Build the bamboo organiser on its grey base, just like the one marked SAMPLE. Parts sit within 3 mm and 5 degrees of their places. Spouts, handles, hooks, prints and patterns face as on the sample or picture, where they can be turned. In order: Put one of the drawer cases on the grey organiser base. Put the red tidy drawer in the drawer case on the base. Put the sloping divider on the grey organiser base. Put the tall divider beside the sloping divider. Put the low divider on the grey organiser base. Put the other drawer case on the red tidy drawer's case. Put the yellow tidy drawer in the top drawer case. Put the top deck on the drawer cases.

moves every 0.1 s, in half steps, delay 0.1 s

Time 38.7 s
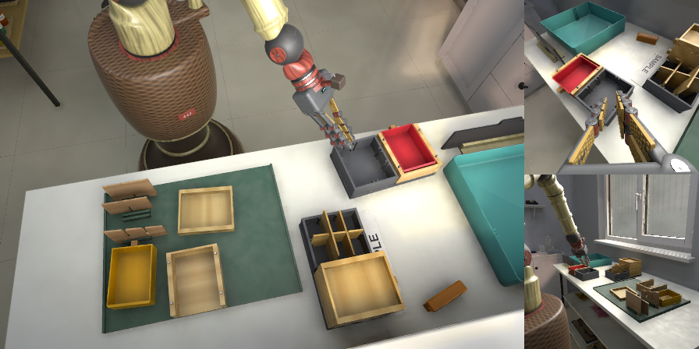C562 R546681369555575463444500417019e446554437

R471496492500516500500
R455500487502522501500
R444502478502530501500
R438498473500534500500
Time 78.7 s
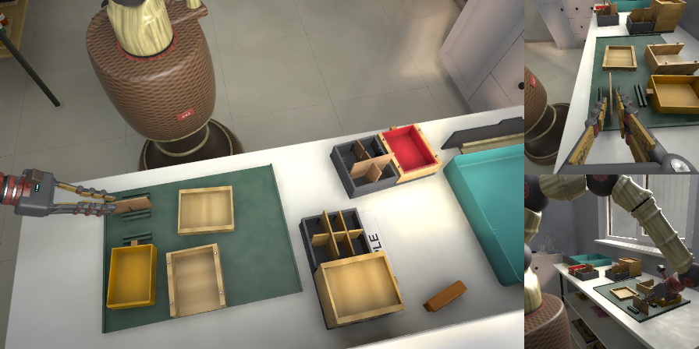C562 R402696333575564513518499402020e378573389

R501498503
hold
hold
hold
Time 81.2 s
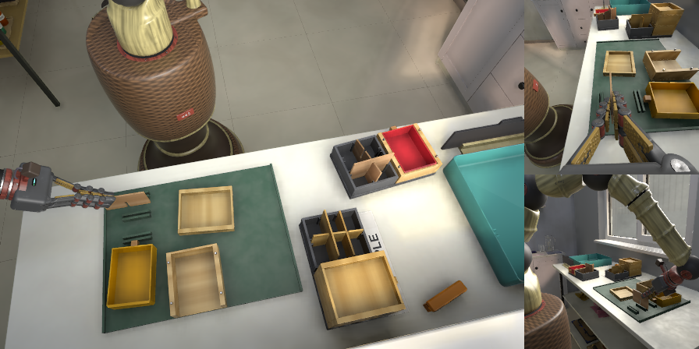C562 R406685334575565513517499402003e381566394

R581460520
R592470523501498498500
R605478524500498500500
R611484527500496500500
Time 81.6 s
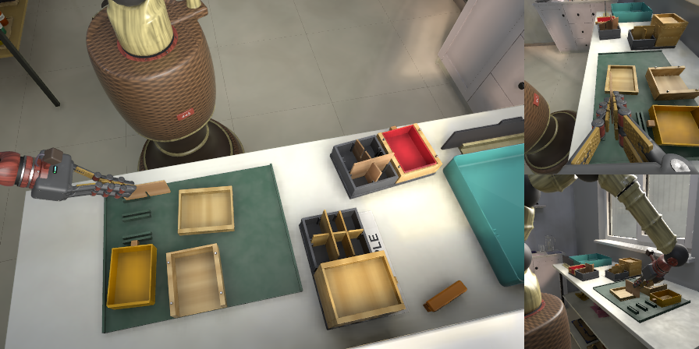C562 R423680337575565514519500402003e391559398

R615486527
R614486528501498498500
R614486528501498498500
R616486529
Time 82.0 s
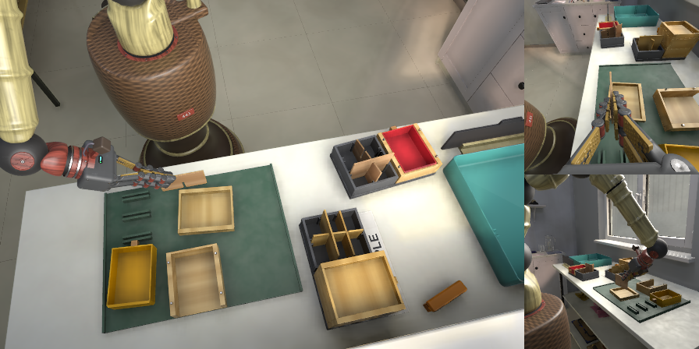C562 R446678343574565516521500402003e402555402

R617488527500498500500
R617488527498498499500
R617486527
R617486527501498498500
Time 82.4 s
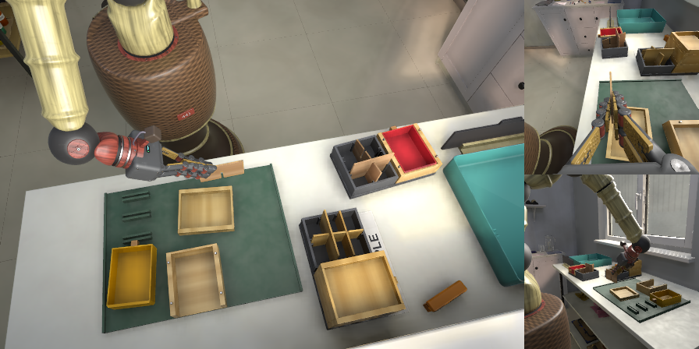C562 R469676348574565517523500403003e413552406

R617486527
R617486527501498498500
R617486527498498499500
R615486527498496499500
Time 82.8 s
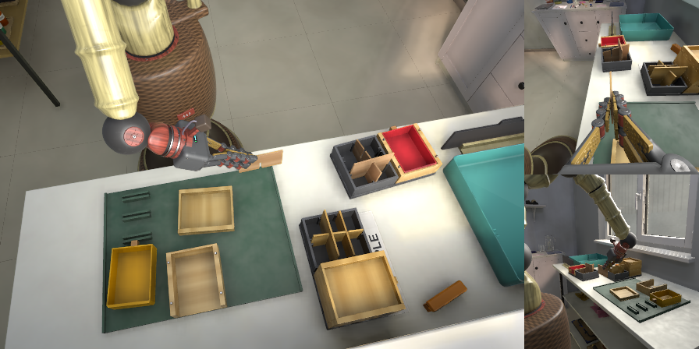C562 R493674353573565519524500403003e424551409

R615486527
R616486525501498498500
R616486525501498498500
R616486525
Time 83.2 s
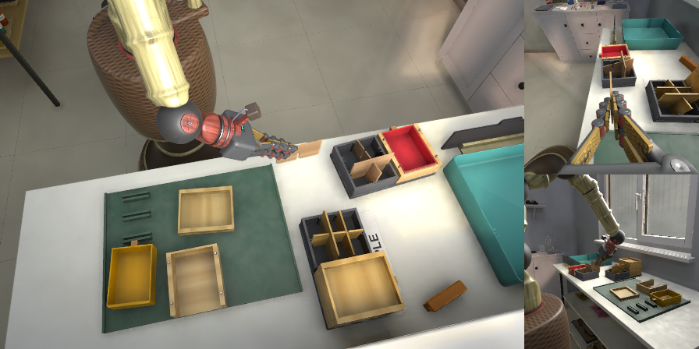C562 R519672359573565521527501404003e434551411

R615488527499498497500
R616486525499498497500
R613488526
R608494523500498500500
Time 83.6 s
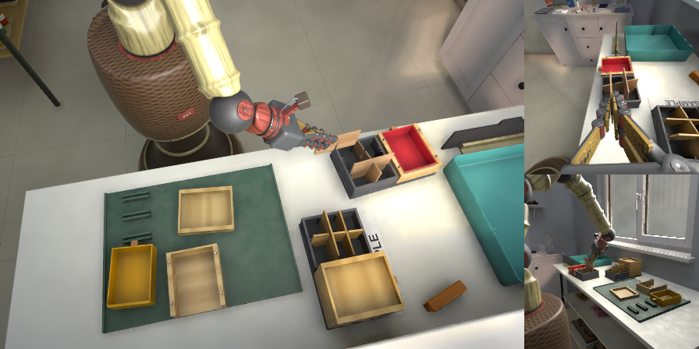C562 R542670365573565522528501404003e445553412

R590510520
R568524515
R538528508
R515522500
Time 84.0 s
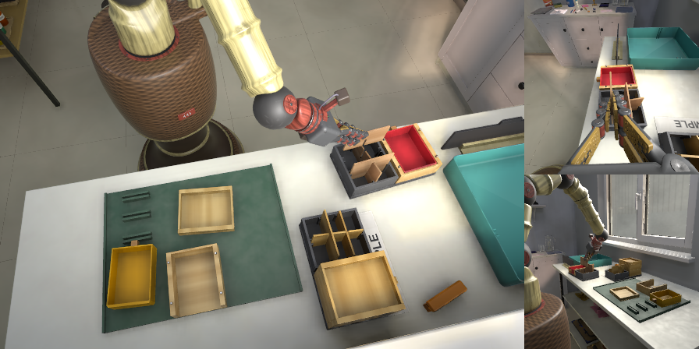C562 R555675367572566522529501404003e453557411

R501510498499500497500
hold
hold
hold
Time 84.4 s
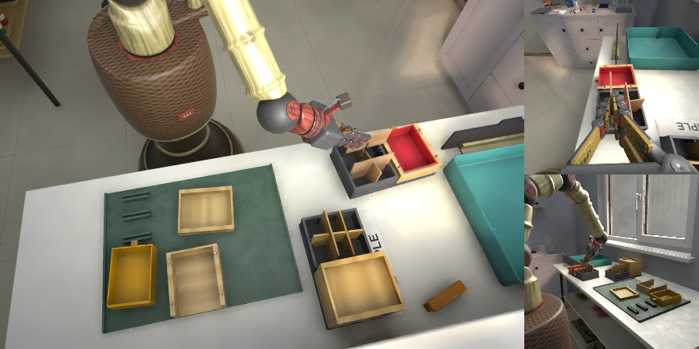C562 R555676367573565522529500404003e454559410

hold
hold
hold
R494496499
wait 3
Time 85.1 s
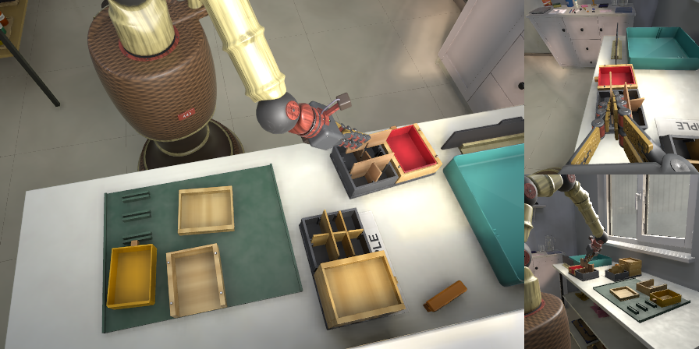C562 R555676367573565522529500404003e454559410

hold
R499500502
R499504502
R498508499
R498508499
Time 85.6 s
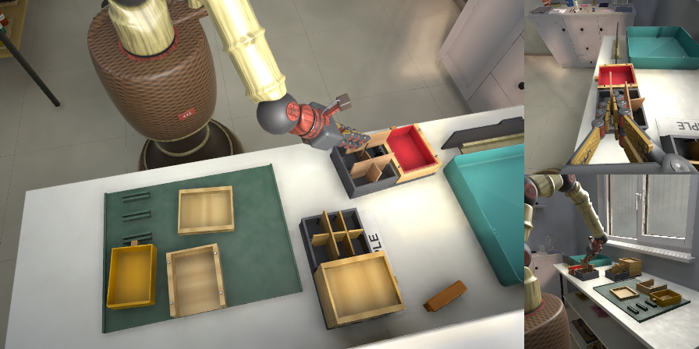C562 R555678367573565522529500404003e454559410

R498506499
R497506501
R497506501
R497508501
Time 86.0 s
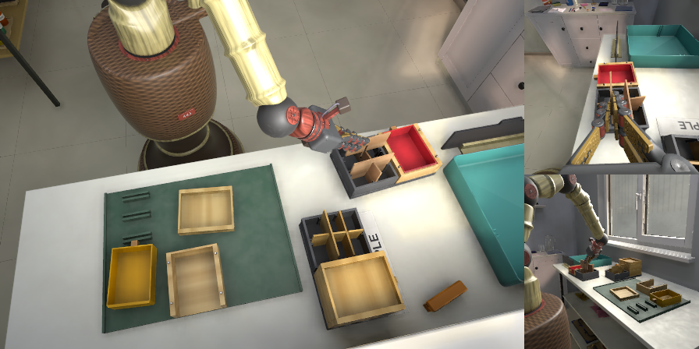C562 R555680367573565522529500404003e455561409

R497510501
R497512501
R497512503
R497510503
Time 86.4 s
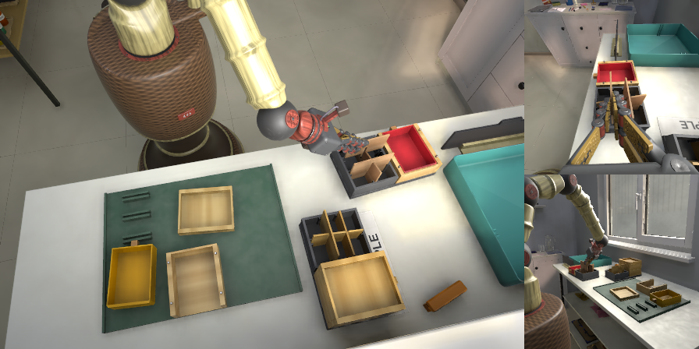C562 R555683367573565522529500404003e456562408

R497508501
R497508501
R497510501
R497510501
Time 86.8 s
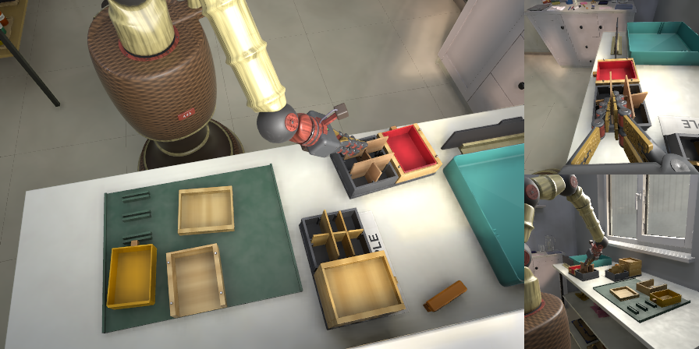C562 R555685367573565522529500404003e456563407

R497510501
R497508501
R497508501
R497508501
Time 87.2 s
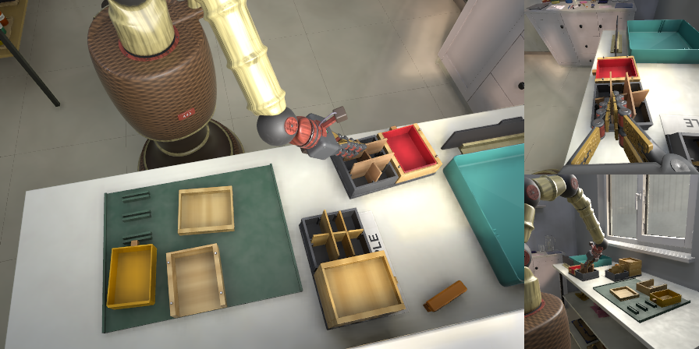C562 R555687367573565522529500404003e457565406

R497510501
R497510501
R497508501
R497508501
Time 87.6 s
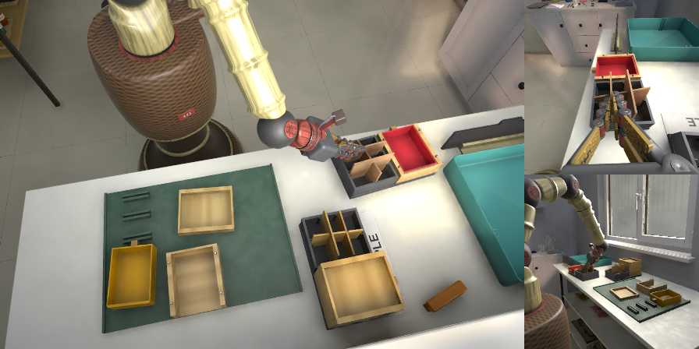C562 R555689367573565522529500404003e458566406

R497508501
R497510501
R497508501
R497510501
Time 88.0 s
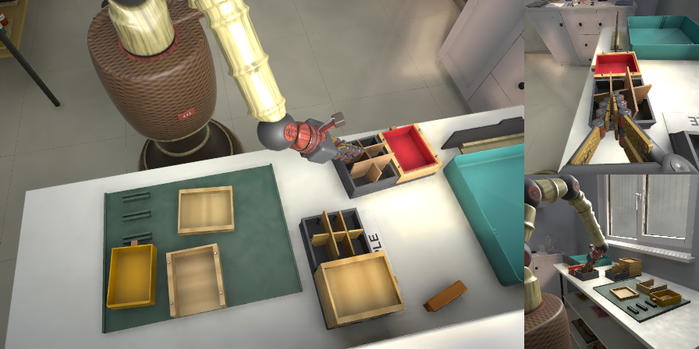C562 R555692367573565522529500404003e458568405

R497510501
R497510501
R497508501
R497508501
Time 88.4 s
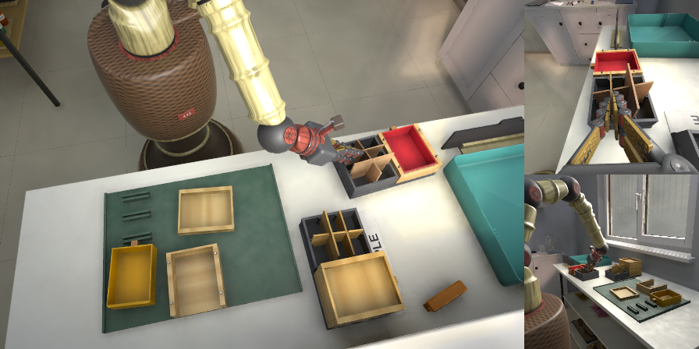C562 R555694367573565522529500404003e459569404

R497506501
R497504501
R497504501
hold
